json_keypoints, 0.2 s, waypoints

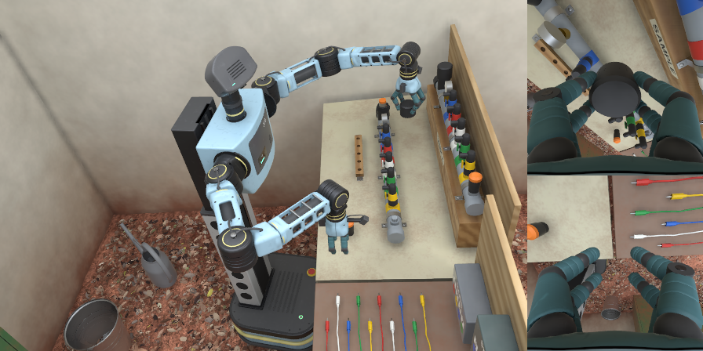R 406 -255 215, 0 0 -100, 12 -99 0, 35, tips 18 -25 131, 19 26 131, -19 25 131, -19 -25 131. L 566 373 272, 0 0 -100, 91 -43 0, 40, tips 19 28 130, 19 -28 131, -19 -28 131, -19 28 131. Base. Camera 657 -1131 1380, -33 66 -67, 94 27 -20
{"right": {"points": [406.6, -255.0, 334.8, 403.0, -227.5, 214.9, 409.4, -281.7, 214.7], "thumb": [18.2, -25.2, 130.9], "index": [18.6, 25.5, 130.9], "middle": [-18.6, 25.4, 130.9], "ring": [-18.6, -25.3, 131.0]}, "left": {"points": [566.2, 372.6, 391.8, 592.8, 360.0, 271.7, 538.9, 385.3, 271.9], "thumb": [19.0, 27.6, 130.3], "index": [18.6, -28.1, 130.8], "middle": [-18.6, -28.0, 130.9], "ring": [-18.6, 27.9, 130.9]}, "base": [0.0, 0.0, 0.000]}

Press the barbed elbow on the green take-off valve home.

{"right": {"points": [406.5, -251.3, 335.8, 402.7, -224.6, 215.8, 409.2, -278.8, 215.9], "thumb": [18.3, -25.6, 130.9], "index": [18.6, 25.9, 130.9], "middle": [-18.6, 26.0, 131.1], "ring": [-18.6, -25.1, 131.0]}, "left": {"points": [565.1, 375.5, 391.1, 586.1, 366.1, 271.2, 545.9, 385.5, 271.0], "thumb": [18.5, 12.5, 126.1], "index": [18.6, -4.2, 122.9], "middle": [-18.6, -3.4, 122.8], "ring": [-18.6, 4.2, 123.3]}}
